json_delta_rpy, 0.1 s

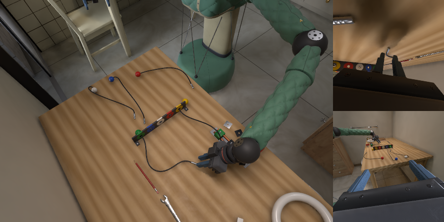R 681 -246 948, 35 92 -16, 93 -32 18, 110. L 870 739 792, 47 -49 -73, 84 49 21, 22. Camera 1080 892 1642, -27 -43 -86, -74 66 -10

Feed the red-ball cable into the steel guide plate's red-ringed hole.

{"right": {"position": {"x": -0.1, "y": 0.0, "z": 0.0}}, "left": {"position": {"x": -5.2, "y": 1.9, "z": 6.3}, "rotation": {"roll": 2.6, "pitch": 0.1, "yaw": -3.1}}}
